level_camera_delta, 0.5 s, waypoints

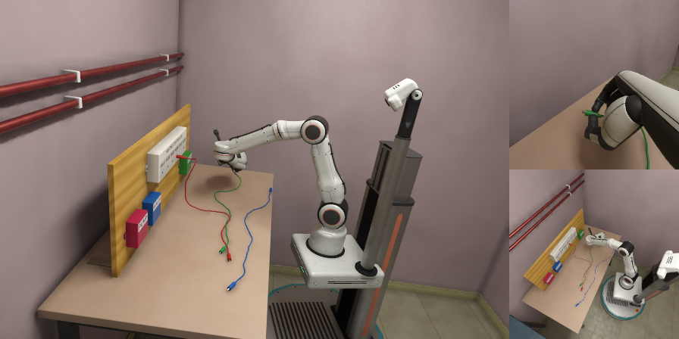R -71 653 1708, -38 66 65, 85 -2 52, 0, tips 25 51 154, 26 79 156, 9 64 89, -14 61 79, -31 60 72. Base. Camera 757, 4 37 93, 99 -12 0

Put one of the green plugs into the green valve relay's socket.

R421495429488436488501t501509496i502491495m500499501r500500500l501500500 B500500500
